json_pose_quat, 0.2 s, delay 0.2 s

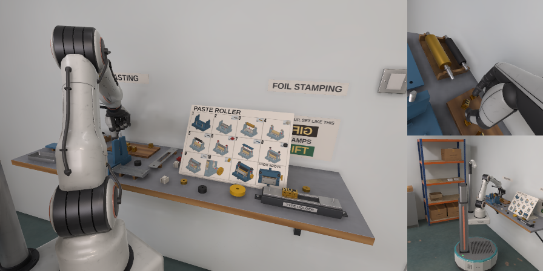R 468 540 65, 4 4 -100, 63 77 6, 22, tips 21 36 176, 22 97 178, 9 62 105, -14 57 94, -30 55 84. Base. Camera -119 -447 452, 76 56 -33, 60 -80 2
{"arm": {"position": [0.468, 0.540, 0.065], "rotation": [0.012, 0.336, 0.942, 0.026], "gripper": 0.022, "thumb": [0.021, 0.036, 0.176], "index": [0.022, 0.097, 0.178], "middle": [0.009, 0.062, 0.105], "ring": [-0.014, 0.057, 0.094], "little": [-0.030, 0.055, 0.084]}, "base": [0.000, 0.000, 0.000]}

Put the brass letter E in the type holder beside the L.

{"arm": {"position": [0.467, 0.540, 0.063], "index": [0.021, 0.096, 0.178], "ring": [-0.014, 0.057, 0.093]}}
